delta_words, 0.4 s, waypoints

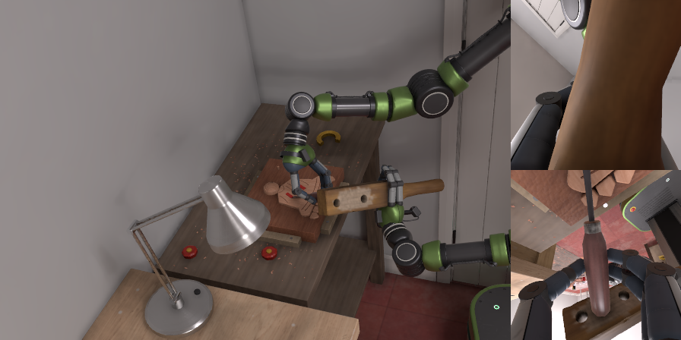R -16 1138 1269, 33 84 -43, 80 -1 60, 22, tips 0 -19 145, 12 20 145, -12 20 146. L 166 1098 1289, 4 -75 67, -43 59 68, 0, tips 0 1 142, 12 -1 142, -12 -11 145. Base. Camera 1275, -10 63 77, 99 16 0

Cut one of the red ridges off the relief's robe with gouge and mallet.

R right 2 away 1 tipaway 0 close 15t500524489i500480492m500481492 L right 12 up 17 near 15 tipnear 1 ccw 6 tipleft 7t500483489i500522485m500500500 B500500499
